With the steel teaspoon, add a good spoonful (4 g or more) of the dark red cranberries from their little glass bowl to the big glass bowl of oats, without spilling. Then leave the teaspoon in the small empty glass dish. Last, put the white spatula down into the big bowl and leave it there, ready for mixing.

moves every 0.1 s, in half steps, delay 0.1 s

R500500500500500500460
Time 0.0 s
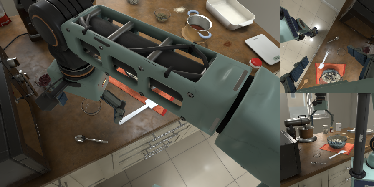C558 R480615312500600501405500530138e548541258

R500508500498502502460
R500518500493506503460
R500538502489510504460
R497560503482516506460
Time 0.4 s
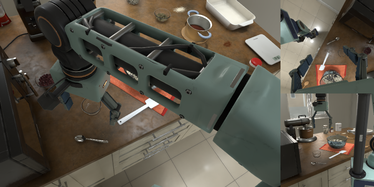C558 R480619312498600496406500534101e548541259

R495578503477520509460
R495584503475522511460
R495586503475524513460
R495586505474524515500
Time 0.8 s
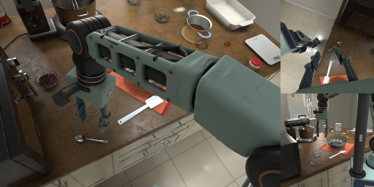C558 R479634313490598481412500547050e545543265

R497584505476524515500
R497582505478524518500
R495574503480524518500
R495562505482526516500
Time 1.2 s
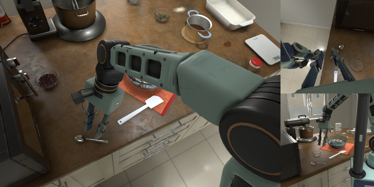C558 R478653314474591467421500562032e543546275

R492548506484528517500
R494538507484528517500
R494530507486528517500
R494524507488530518500
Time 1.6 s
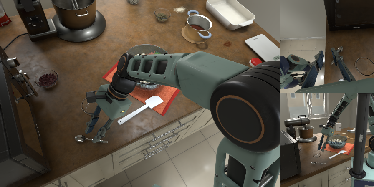C558 R476664315454580463438500578032e544550285

R492518506488530518500
R494516507488530518500
R494514509490530518500
R494510509492530519500
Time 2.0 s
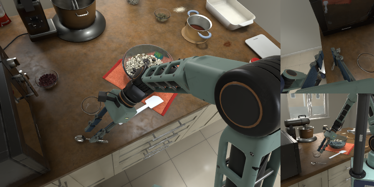C558 R475668317435570469457500590032e547552289

R494506509494530519500
R494506509494530519500
R494506509496530520500
R494508509496532520500
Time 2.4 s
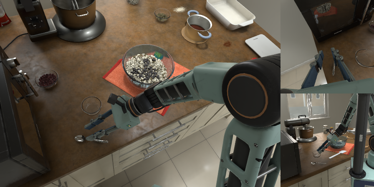C558 R473669319421558482478500598032e551553292

R494514509498532520500e506516526
R493522511498530520500
R494538509498528518500
R496556509500526516500
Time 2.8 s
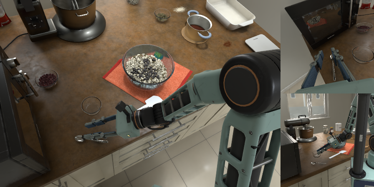C558 R472674321411545500501500600032e552559301

R498572508502518511500
R499580504501508504500
R500570500
R500550500
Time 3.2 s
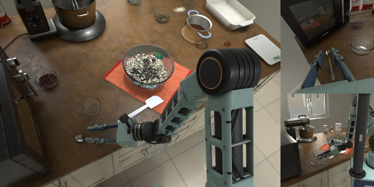C558 R471690321409540508509500600032e550575317

R500526500
hold
hold
hold
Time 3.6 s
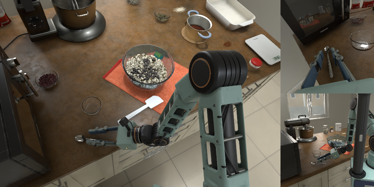C558 R471693321409541508509500600032e550578319

R500500500
R500502500
R498506500
R496508499
R496510499
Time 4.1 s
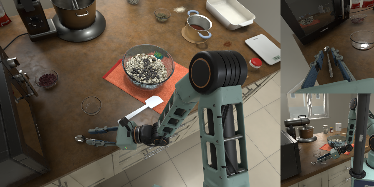C558 R471694321409541508509500600032e549579320

R496510499500502500500
R498512500
R498512498
R498512500
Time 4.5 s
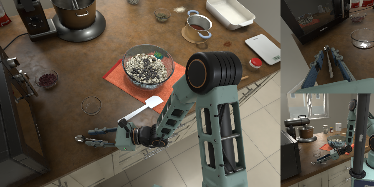C558 R471696321409541509510500600032e548581321

R498512500
R500512500
R502510500
R500510500
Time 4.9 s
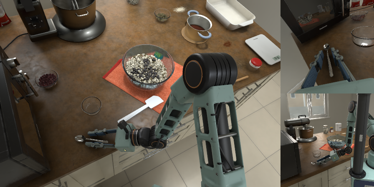C558 R470699321409541509510500600032e548584323

R500500500
hold
hold
hold
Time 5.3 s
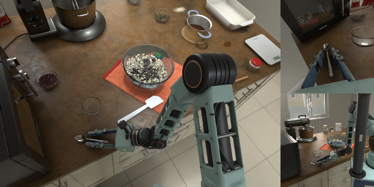C558 R470699321409541509510500600032e548584323

hold
hold
R500500500500500500468
hold
hold
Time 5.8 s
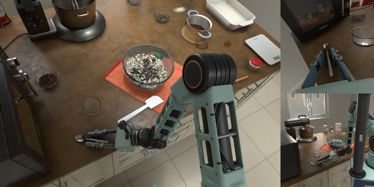C558 R470699321409541509510500600024e548584323

hold
hold
hold
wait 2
R497494503499502496500
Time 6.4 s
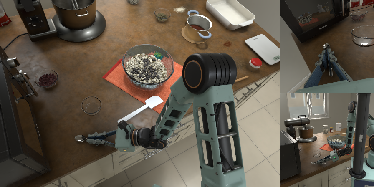C558 R470699321409541509510500600005e548584323

R492486506500506492500
R486474509498510483500
R481464512496516474500
R476456515494518470500
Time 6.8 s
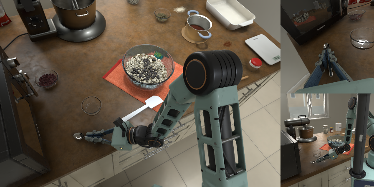C558 R468694323415551514517500599005e544572313

R474454515494520470500
R473454521492520470500
R468456522492520470500
R466456523490520471500
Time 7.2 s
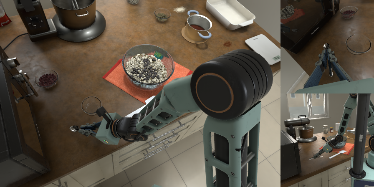C558 R461684328432570522531500595005e541555293

R466458525488520471500
R461456536488520471500
R458456550488518473500
R453460563489516475500
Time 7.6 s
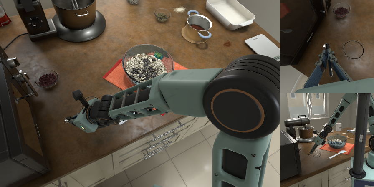C558 R453674335452585524545500589005e542554291

R448462576490514479500e485546564
R449474583492508488500e477554565
R453482592497504495500
R452486594
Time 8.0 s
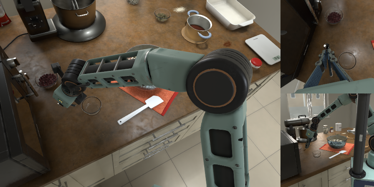C558 R442668353464591521551501586005e538565305

R452486596502500500500
R452486596500500500500
R452488594500500498500
R453506580500500498500
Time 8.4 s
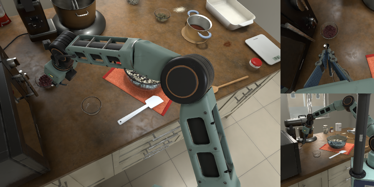C558 R433665371465591520551501586005e532577313

R460526561499500496500
R471536537499502494500
R484530517501502496500
R493514505502500498500
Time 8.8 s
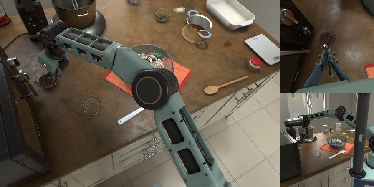C558 R426671382469593518551501586005e519595318

hold
hold
hold
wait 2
R498514502498500500500
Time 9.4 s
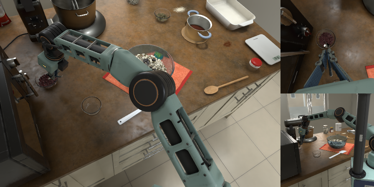C558 R425672382469593519551500586005e518596318

R497530505498498498500
R494542507
R492544506498498498500
R490536508
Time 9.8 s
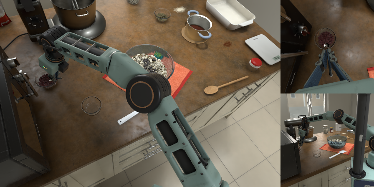C558 R425679383470594517550500586005e514603319

R486526509500500498500
R483518511500500498500
R481516510500500498500
R477516511500500500500
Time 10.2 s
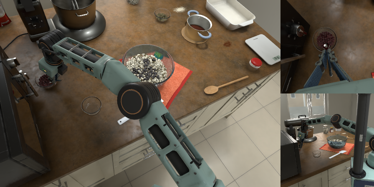C558 R422683385471594517550500587005e510610318

R479514512502500502500
R483514513506500508500
R486510509509500514500
R492506506510500521500
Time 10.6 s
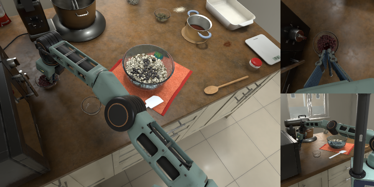C558 R417686388468593519550499587005e507615317

R491510504514500528500
R493510505517500533500e577446532
R497506503519500533500e565458523
R500502502519500535500
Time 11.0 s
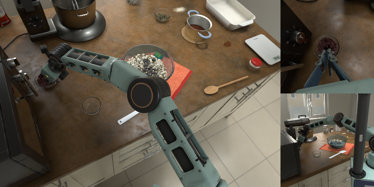C558 R416689389450581529550499587005e522604323

R500500498519500535500
R501500496519500535500
R504498493517500533500e460454458
R510490494518500531500e458466460
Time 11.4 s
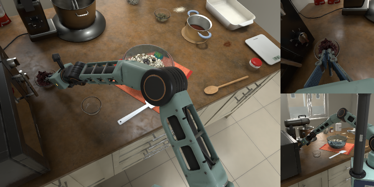C558 R416689388431561539550500587005e521594319

R518482494517500526500e472478471
R522478493514500522500
R518480492509500516500
R514484493506500512500
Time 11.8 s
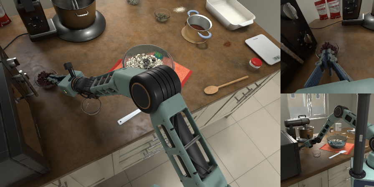C558 R420686386422545545550500587005e518590315

hold
R500498498502500502500
hold
hold
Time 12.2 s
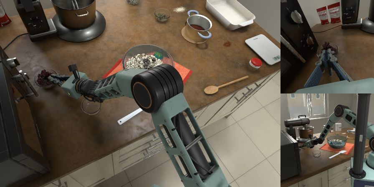C558 R422684385420539546550500587005e518589315

R500500500
hold
R502498500
R506492501
R514480501502498502500
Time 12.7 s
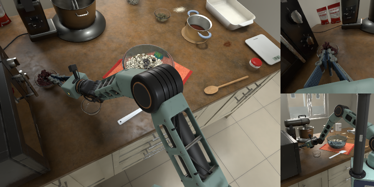C558 R422684385420539546550500587005e519589315

R524466503503498505500
R536452506503496505500
R546440504503494507500
R556434506503494507500
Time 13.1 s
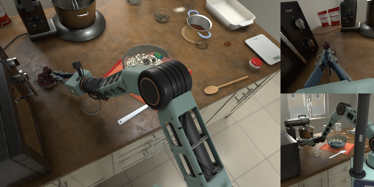C558 R427677386419536545549500587005e523584314

R568440509503492505500
R578454509501490504500
R588470512499490504500
R593482515500490502500
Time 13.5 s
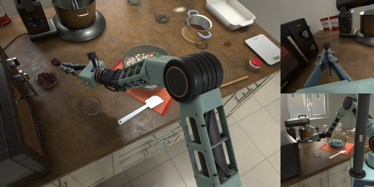C558 R444664388414532541543500590005e540574314

R595494513500490498500e548488505
R597498514500490498500e544492504
R597500514498488498500e546498506
R599500514498488498500e545500508
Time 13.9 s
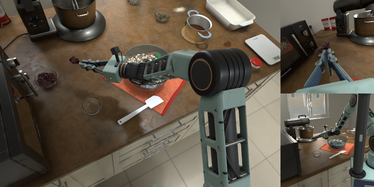C558 R462662390412533535537500593005e548572315

R597500514500490498500e541502507
R597500514500490498500
R597500516498490500500
R597500516498490500500
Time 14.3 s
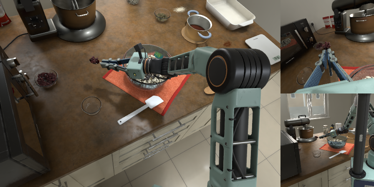C558 R486662393410535527529500596005e560573316

R595500513500490498500
R595498513500490498500
R595498513500490498500
R597500516498490498500
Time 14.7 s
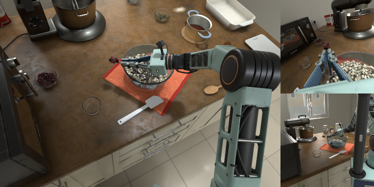C558 R504662395409536521522500597005e566575318

R595500515500490498500e533530516
R597500514500490498500e533534518
R595500513500490498500
R590500512499490494500
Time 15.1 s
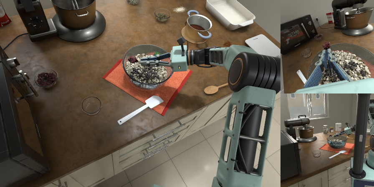C558 R528662398408538513514500599005e576583322

R577500511498492483500
R556500508498494473500
R529500507498496465500
R511500505498498463500
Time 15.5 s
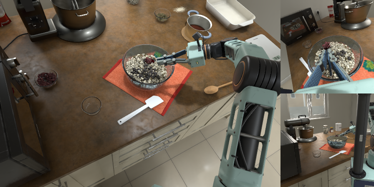C558 R542662400413548507508500600005e578585323

R502502502499498461500
R498502502499498461500
R495504503499498461500
R493504503498498463500
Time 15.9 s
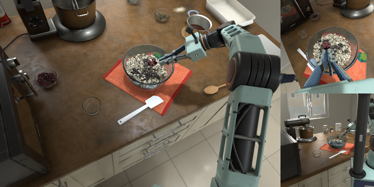C558 R544663401433574505507500600005e566577319

R493506503496500462500
R489504502497500460500
R485502501499500461500
R484498500498500463500
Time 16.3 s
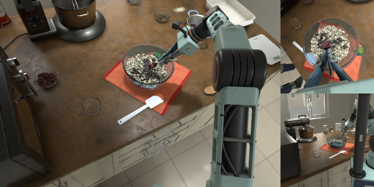C558 R543664401453588502506500600005e557575318

R482494500498498463500
R477492501499498461500
R475494501499500461500
R475496501498500463500
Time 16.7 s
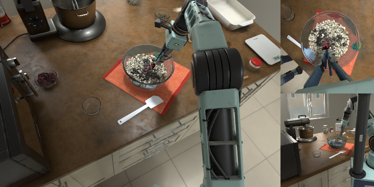C558 R538662402483599501505500600005e541575315

R477498501498500465500
R479498501499500469500
R484500500497500475500
R488500499498500481500
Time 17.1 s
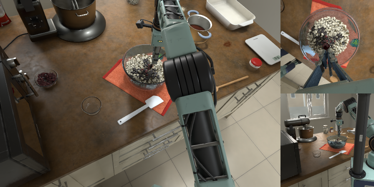C558 R533661402508600500506500600005e530581315

R492502500499500487500
R496500499500500492500
hold
hold
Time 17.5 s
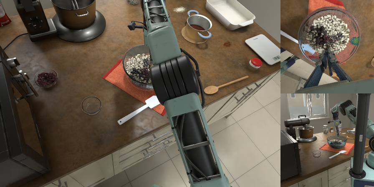C558 R532662402517598499506500600005e527583315

hold
hold
hold
hold
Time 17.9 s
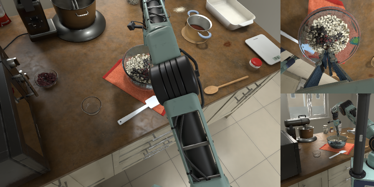C558 R532662402517598499506500600005e527583315

hold
R498494498501498504500
R497484493502498511500
R495470487501496521500e518464484
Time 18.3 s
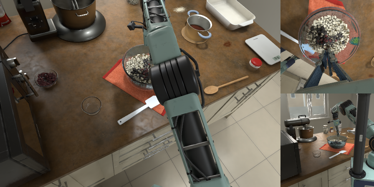C558 R531661402515599500505500600005e528581314

R494460482500494529500
R492454480500492535500
R487458477500490537500
R474468470498486534500
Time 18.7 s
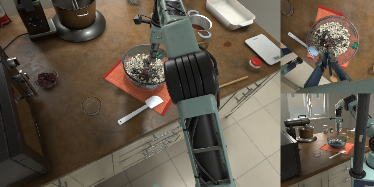C558 R530652398493600501500499600005e536570309

R461478465497484532500
R442492456495480530500
R429506449495478530500
R420516445494476527500
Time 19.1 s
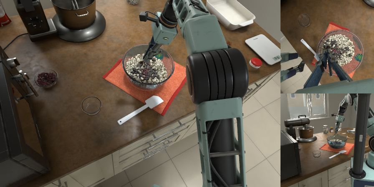C558 R522649391472596497489500599005e540566306

R418522447495476523500
R423528452495478515500
R428534457496480509500
R431540460499482504500
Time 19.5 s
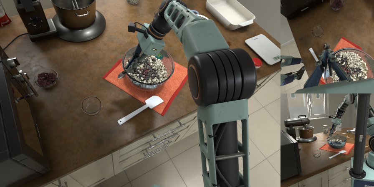C558 R503654378458590487470500595005e539565305

R435544463500484502500
R435544461500484500500
R437544463500486500500
R435544461500486500500
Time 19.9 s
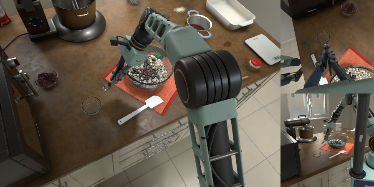C558 R488664370459589481458500591005e533567305

R440542466500486500500e463516500
R454532475500488500500
R469522483500492500500
R488508491
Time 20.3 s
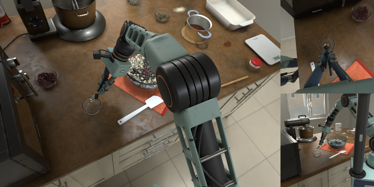C558 R476672364461589477450500587005e527570305

R497502497
hold
hold
hold
R497510497
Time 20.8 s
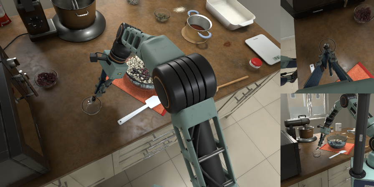C558 R475672363461589477449500586005e527570305

R495520497
R491532494502500498500
R489536493
R488538491502500498500
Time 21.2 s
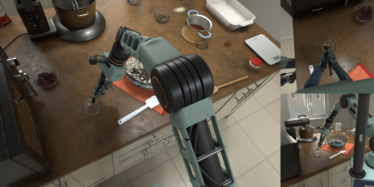C558 R474676362461589477449500586005e526571305

R489536493500500498500
R493526496500500498500
R496518499
R498514498
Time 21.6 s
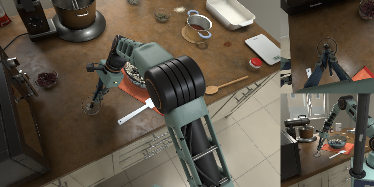C558 R472684361463590478449500586005e523574307

R498514498
R500510500
R500504502500500500510
hold
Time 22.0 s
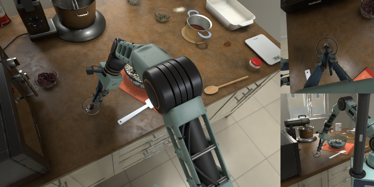C558 R472687361463590478449500586005e523575307

hold
hold
hold
hold
R504486501
